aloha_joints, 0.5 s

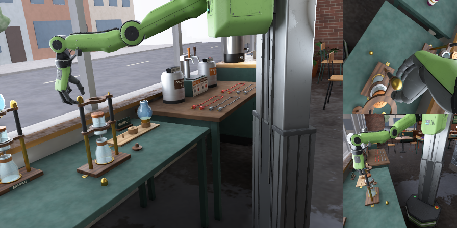R joints 62 7 30 -89 -52, 638 -267 354, -39 -48 -79, 58 54 -61, 35, tips 15 22 124, 24 72 125, 6 72 125, -10 40 66. Torso joints 884. Base. Camera 350 953 595, -7 -96 -28, -99 10 -7
[1.080, 0.118, 0.518, -1.559, -0.905, 0.37, 0.015, 0.022, 0.124, 0.024, 0.072, 0.125, 0.006, 0.072, 0.125, -0.010, 0.040, 0.066, 0.884, 0.000, 0.000, 0.000]

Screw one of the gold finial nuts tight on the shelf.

[0.889, 0.088, 0.898, -1.788, -2.018, 0.36, 0.015, 0.022, 0.124, 0.024, 0.071, 0.125, 0.006, 0.073, 0.125, -0.010, 0.041, 0.065, 0.884, 0.000, 0.000, 0.000]
